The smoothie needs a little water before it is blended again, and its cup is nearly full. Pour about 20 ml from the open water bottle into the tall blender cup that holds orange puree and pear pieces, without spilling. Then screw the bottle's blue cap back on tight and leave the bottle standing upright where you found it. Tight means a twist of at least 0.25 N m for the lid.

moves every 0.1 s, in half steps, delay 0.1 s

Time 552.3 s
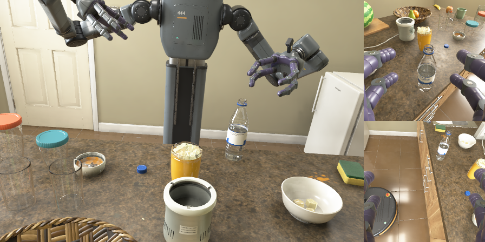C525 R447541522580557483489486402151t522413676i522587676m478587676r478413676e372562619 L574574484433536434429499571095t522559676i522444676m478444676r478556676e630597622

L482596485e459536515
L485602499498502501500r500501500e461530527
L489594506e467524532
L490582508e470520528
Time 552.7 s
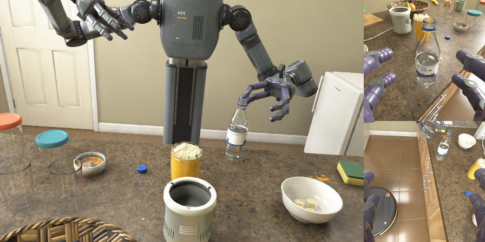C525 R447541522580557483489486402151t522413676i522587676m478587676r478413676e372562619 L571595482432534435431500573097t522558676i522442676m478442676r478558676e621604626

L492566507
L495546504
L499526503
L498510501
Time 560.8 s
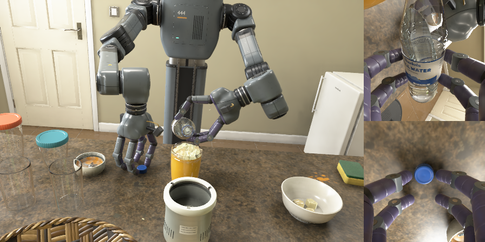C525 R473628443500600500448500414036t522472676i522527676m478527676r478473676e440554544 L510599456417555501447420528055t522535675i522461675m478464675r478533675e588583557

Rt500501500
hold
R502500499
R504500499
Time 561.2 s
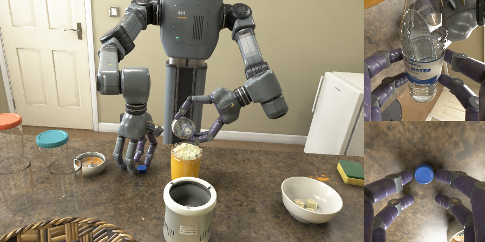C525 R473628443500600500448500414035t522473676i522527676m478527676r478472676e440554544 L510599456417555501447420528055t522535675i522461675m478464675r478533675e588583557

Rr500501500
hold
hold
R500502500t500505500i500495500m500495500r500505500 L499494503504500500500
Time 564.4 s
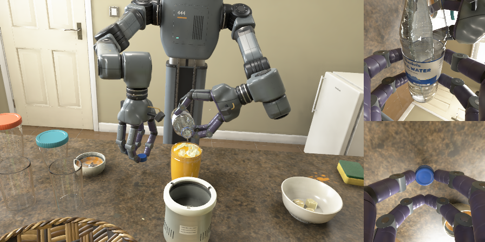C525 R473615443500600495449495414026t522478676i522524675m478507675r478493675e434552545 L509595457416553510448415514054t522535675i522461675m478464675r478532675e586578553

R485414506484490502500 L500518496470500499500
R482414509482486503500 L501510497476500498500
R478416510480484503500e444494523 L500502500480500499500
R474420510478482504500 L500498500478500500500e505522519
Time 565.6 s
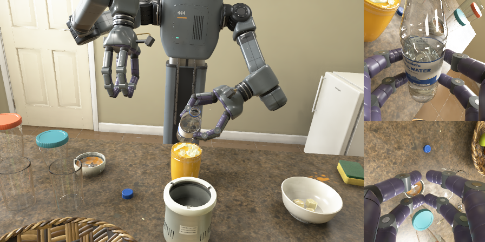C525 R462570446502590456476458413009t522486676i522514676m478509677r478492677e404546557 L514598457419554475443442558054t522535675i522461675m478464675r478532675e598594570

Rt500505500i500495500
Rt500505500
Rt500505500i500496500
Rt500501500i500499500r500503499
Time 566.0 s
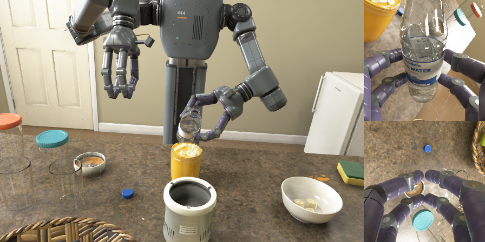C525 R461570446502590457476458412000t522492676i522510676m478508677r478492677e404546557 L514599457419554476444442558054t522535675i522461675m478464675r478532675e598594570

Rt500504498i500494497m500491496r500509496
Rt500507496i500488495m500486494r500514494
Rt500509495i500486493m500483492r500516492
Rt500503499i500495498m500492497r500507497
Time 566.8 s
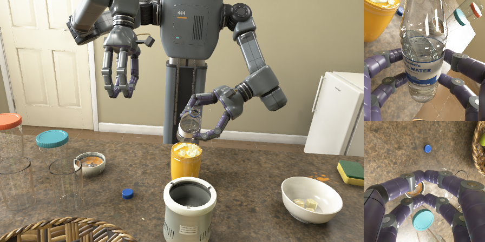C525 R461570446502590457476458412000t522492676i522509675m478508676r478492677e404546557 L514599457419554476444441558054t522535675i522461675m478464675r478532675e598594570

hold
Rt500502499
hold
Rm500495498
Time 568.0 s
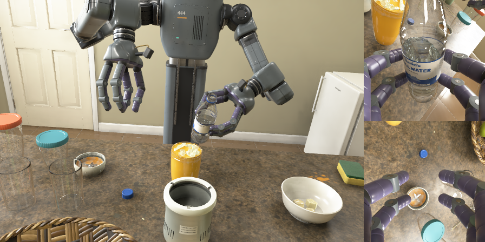C525 R464579438504589454454461420046t522467676i522533676m478534676r478466676e408550555 L528597463423549458438461568054t522535675i522461675m478464675r478532675e610599585

R512546459496532482500 L560492529466494496500e527520578
R512544459496532482500m500499500 L560492529466496496500e522516577
R515544460495530481500r500501500 L560508529468496495500e511518581
R512546459495530481500 L557526528468494495500
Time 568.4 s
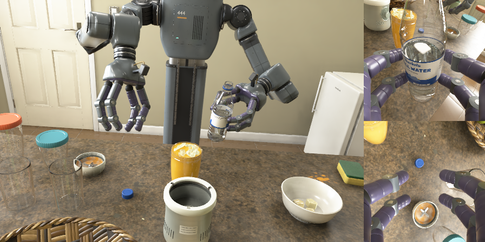C525 R467590427506587452429470437046t522467676i522533676m478533676r478466676e417554552 L543595469428538442434485573054t522535675i522461675m478464675r478532675e616605607

R511546460495532481500 L544546522473494497500
R512546459495532481500 L529560515482496498500
R511550462496532482500 L518560508491498499500
R509552462496532482500 L508548504496500500500
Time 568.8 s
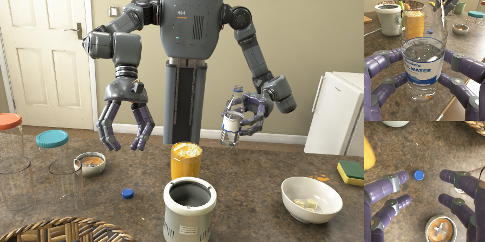C525 R469599419506586449414479454046t522467676i522533676m478533676r478467676e422556550 L551603473431530434431499572054t522535675i522461675m478465675r478532675e614608618

R509554467493530481500 L503534501
R506556470493530481500 L501522502498500501500
R504554475496528482500 L501512502
R505546479496526484500 L501504502
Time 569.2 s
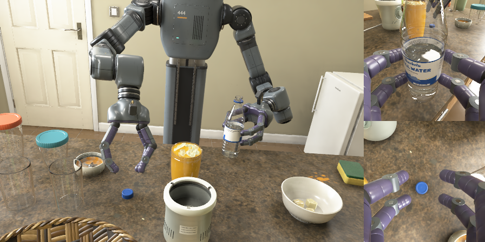C525 R471613411506583445403492478046t522467676i522533676m478533676r478467676e432559547 L553612473431528434431500572054t522535675i522461675m478465675r478532675e610610621

R504536483496520489500
R504526488497514493500
R502514495499508496500
hold
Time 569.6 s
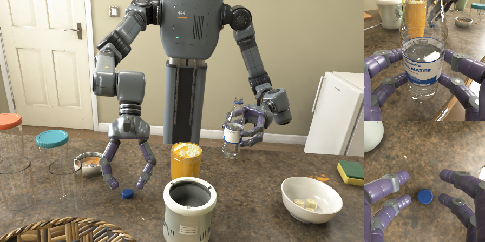C525 R472621408505582443400500492046t522467676i522533676m478533676r478467676e437560546 L553613473431528434431500572054t522535675i522461675m478465675r478532675e610610621

hold
hold
R499502498t500502500i500498500m500498500r500502500 L498484501
R499506498t500505500i500495500m500495500r500505500 L496466500502500499500e508496488
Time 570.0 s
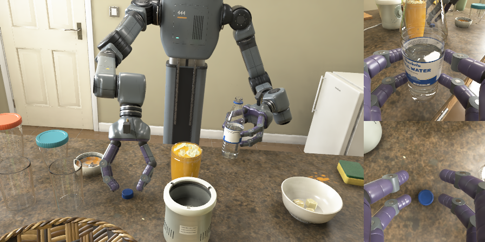C525 R472621407504582443400500492046t522467676i522533676m478533676r478467676e437560546 L553612473431528434431500572054t522535675i522461675m478465675r478532675e611610621

R500506500t500505500 L488442496506502500500
R498508501t500503499i500496499m500496499r500504499 L478426491511502502500
R497506499t500506498i500491498m500491498r500509498 L461430482521504505500
R499506498t500501500i500499500m500499500r500501500 L446446475530506506500
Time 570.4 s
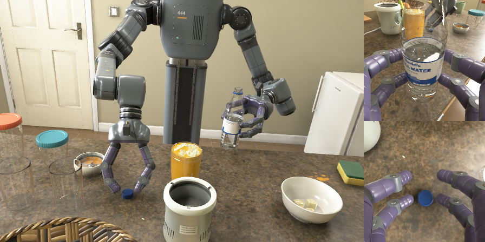C525 R472622407504582443400500492036t522472676i522528675m478528676r478472676e438560546 L549600472430532436432495573054t522535675i522461675m478464675r478532675e616606612

R499506498t500499501 L439470469534506506500e498476409
R499506498 L436492471536506506500e480482413
R498504501 L434502471536506506500e470482415
R498502501 L436502471536506506500e465480417
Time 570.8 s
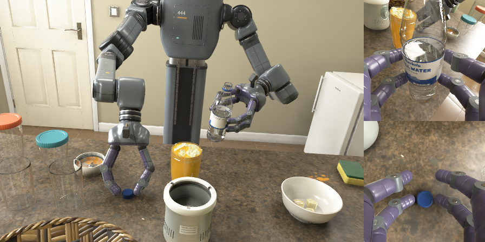C525 R472624407504582443400500492035t522472676i522527676m478527676r478473676e438560546 L535596466425544450436472571054t522535675i522461675m478464675r478532675e613601592

R498504501 L436504471536506506500
L436506471534506506500
R501502502 L436506471534506506500
L438506472536506506500
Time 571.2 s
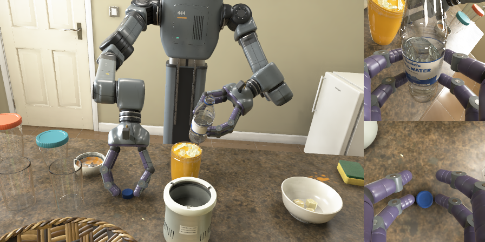C525 R472624407504582443400500492035t522472676i522527676m478527676r478473676e439560546 L523597460421551465440453565054t522535675i522461675m478464675r478532675e606597579

L447502477536504504500
Rr500499500 L460500483536504504500
L478498491536502504500
R500500500 L491496499536500504500
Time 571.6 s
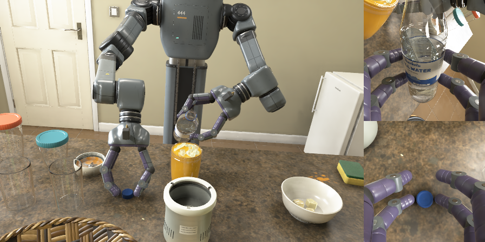C525 R472624407504582443400500492035t522472676i522527676m478527676r478473676e438561546 L510599456418555485446432550054t522535675i522461675m478464675r478532675e594588562

L499494503531498503500
Rr500499501 L501494504529498502500
Rm500501500 L500496504522500500500e481486484
L499496503513500501500
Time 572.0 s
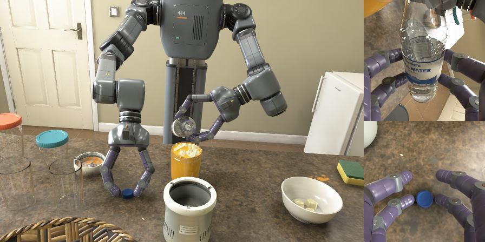C525 R472624407504582443400500492035t522472676i522527676m478527676r478473676e439560546 L510598456417555498447421532054t522535675i522461675m478464675r478532675e590584558

L500498500506500500500
L502498499
hold
hold
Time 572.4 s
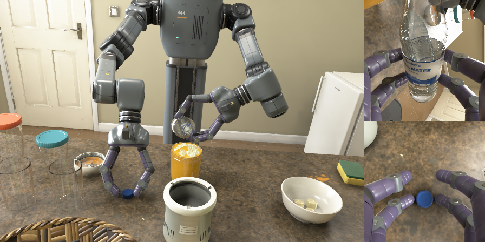C525 R472624407504582443400500492035t522472676i522527676m478528676r478473676e439560546 L509598457417555500447420529054t522535675i522461675m478464675r478532675e589583557

R500502500t500505500i500496500m500496500r500504500 L501494502505500502500
Rm500495500r500505500 L499490503511500502500
Rt500506500i500496500r500505500 L499488503515500501500
Rt500505500i500496500m500495500r500506500 L501486502515500501500
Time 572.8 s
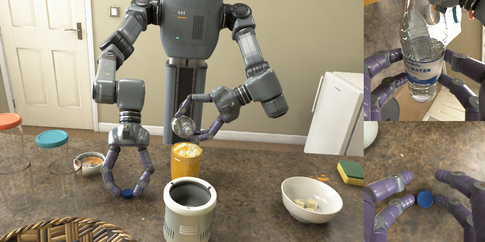C525 R472624407504582443400500492028t522477676i522524676m478525676r478475676e439560546 L509597457416554503448418524054t522535675i522461675m478464675r478532675e588581556

Rt500505500i500496500m500501500r500501500 L501488502515500501500
Rt500505500i500496501m500501500 L500486500516500503500
Rt500505500i500496500 L500488500515500501500
Rt500505500i500495500m500499500 L500490500513500501500
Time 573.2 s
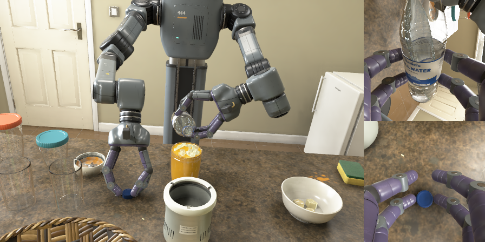C525 R472624407505582443400500492018t522483676i522520676m478525676r478475676e439560546 L510594458416553510449415514054t522535675i522461675m478464675r478532675e587578553

Rt500505500i500494500m500499500 L498490501509500501500
Rt500505500i500495500 L500492500509500501500
Rt500505500i500495500 L500490500509500501500
Rt500505500i500494500 L500492500507500502500
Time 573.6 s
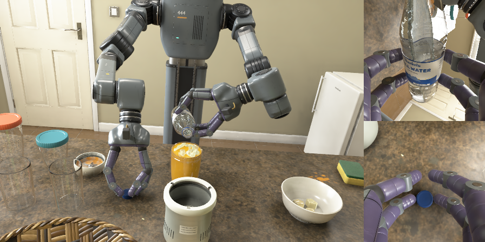C525 R472624407504582443400500492007t522488676i522515676m478525676r478475676e439560546 L509593458415552513449414508054t522535675i522461675m478464675r478532675e585576551

Rt500505500i500495500 L500492500504500500500
Ri500495500 L502494499504500500500
Rt500502499i500497499m500496499r500504499
Rt500504497i500493496m500492497r500509497 L499496498502500499500
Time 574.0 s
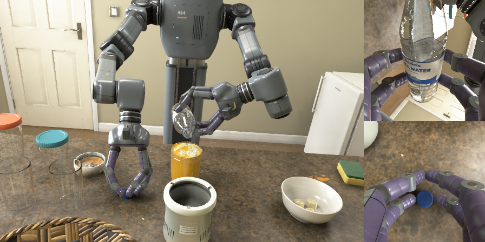C525 R472624407504582443400500492000t522493677i522510677m478525676r478475676e439560546 L509591458415550516450414504054t522535675i522461675m478464675r478532675e584574550

Rt500503498i500496497m500494498r500506498
hold
R498502501m500496499 L501500502
Rt500502499
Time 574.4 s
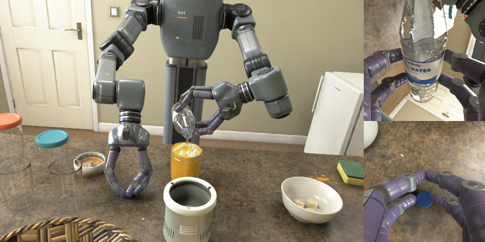C525 R472625407504582443400500492000t522494675i522510675m478523675r478476676e439560546 L509591457415551516449414503054t522535675i522461675m478464675r478532675e584574550

hold
hold
L500500500498500501500
L500504500494500500500
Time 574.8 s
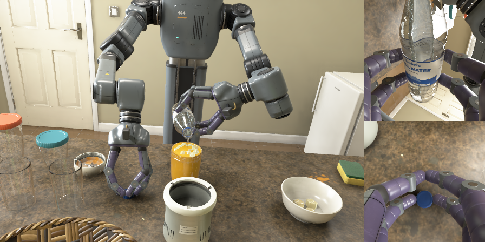C525 R472625407504582443400500492000t522494675i522510675m478523675r478476676e439560546 L509591457415551516449414503054t522535675i522461675m478464675r478532675e584574550

R499496503 L501508502489500500500
R500490504 L501510502485500499500
R500486504 L501516502478500500500
R500484506 L498518501474500499500
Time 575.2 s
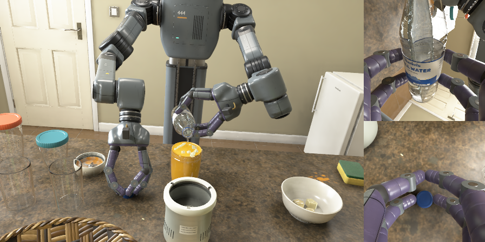C525 R472624407504582443400500492000t522494675i522510675m478523676r478476676e438561546 L509593457415552512449415510054t522535675i522461675m478464675r478532675e586576552

R502482506 L500520500471500498500
R500484504 L501518497471500496500
R500484504 L502512499476500498500
R500486504 L500502500481500501500
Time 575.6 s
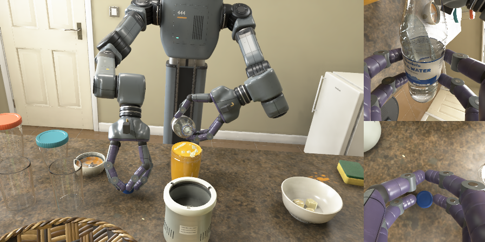C525 R472620408504582443400499492000t522494675i522510675m478523676r478476676e435561547 L509598457417555500447421529054t522535675i522461675m478464675r478532675e590583558

R500484504e494508507 L501498497478500498500
R500486506e493508505 L501500497471500498500
R500492504 L504500500467500497500
L510500503465500498500e517532534
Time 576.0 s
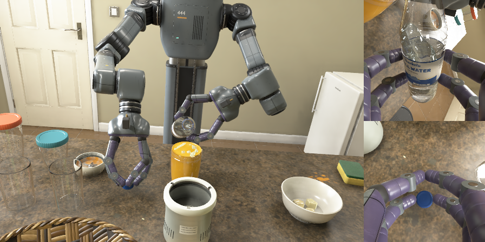C525 R472618409504582443400500492000t522494675i522510675m478523676r478476676e434562548 L509599455417556491446427542054t522535675i522461675m478464675r478532675e593586561

R500498500 L525496510464498496500e527534543
Ri500497499 L539496519466496496500
L553492527466494496500
Rt500501499 L561490531466494496500
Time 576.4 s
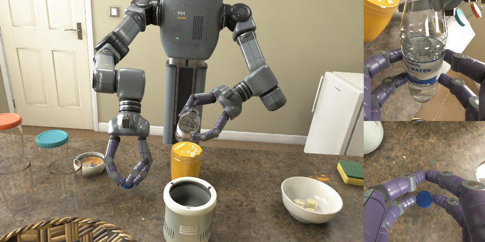C525 R472618409504582443400500492000t522494675i522510675m478523676r478476676e434561547 L516598457420553473442444560054t522535675i522461675m478464675r478532675e602595574

L563490532466496496500
L562490530466496496500
Rt500502499 L561492531466494496500e537522576
L561492531466494496500e529520577
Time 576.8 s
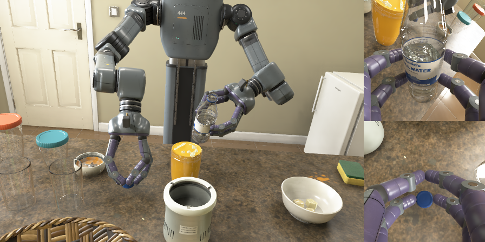C525 R472617409504582443400500492000t522493675i522509675m478523676r478476676e434561547 L530596464424547456437464569054t522535675i522461675m478464675r478532675e613600590

R501498502 L561492531466496496500e527518578
L562496528466496496500e521516578
L560512529468494495500e509520582
L555530527469494497500
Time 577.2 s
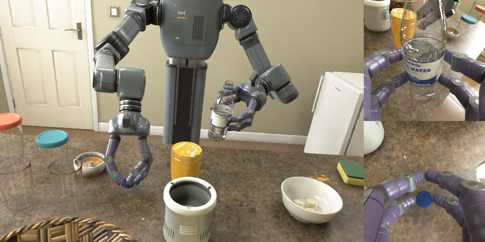C525 R472617409504582443400500492000t522493675i522509675m478523676r478476676e434561547 L544595469428537442433486573054t522535675i522461675m478464675r478532675e617604608

Rt500503500i500496499 L542550521475496496500
L528562513484498497500
Rt500503499 L515558507491498499500
L508546504
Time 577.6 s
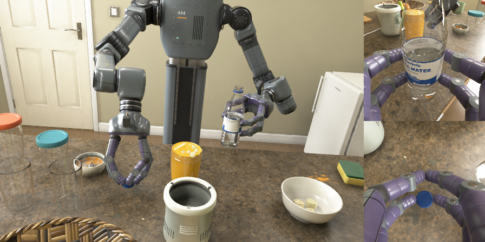C525 R472617409504582443400500492000t522493676i522510676m478523676r478476676e434561547 L552604473430529435431499573054t522535675i522461675m478464675r478532675e614608618

Ri500496498 L503532501498500501500
Rt500502499 L501520502
L499510503
hold
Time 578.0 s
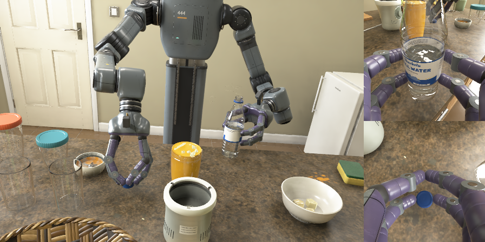C525 R472617409504582443400500492000t522494675i522509676m478523676r478476676e434561547 L553612473430528434431500573054t522535675i522461675m478465675r478532675e611610621

Rt500502499i500497499
L500498500
hold
hold
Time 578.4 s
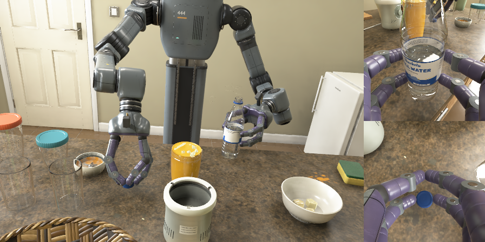C525 R472617409504582443400500492000t522493675i522510676m478523676r478476676e434561547 L553613473430528434431500572054t522535675i522461675m478465675r478532675e611610621

hold
hold
hold
hold
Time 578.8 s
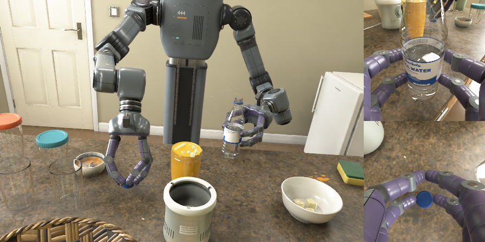C525 R472617409504582443400500492000t522493675i522510676m478523676r478476676e434561547 L553613473430528434431500572054t522535675i522461675m478465675r478532675e611610621

Rt500501499
hold
hold
Rt500502499
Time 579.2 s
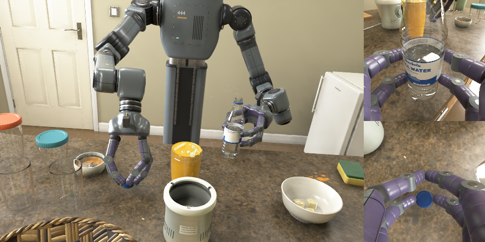C525 R472617409504582443400500492000t522493675i522509676m478523676r478476676e434561547 L553613473430528434431500572054t522535675i522461675m478465675r478532675e611610621

hold
hold
hold
hold
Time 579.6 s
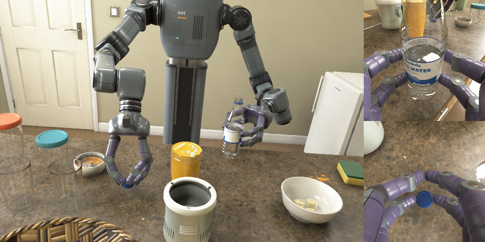C525 R472617409504582443400500492000t522493675i522509676m478523676r478476676e434561547 L553613473430528434431500572054t522535675i522461675m478465675r478532675e611610621

hold
hold
hold
Rt500503499i500496498
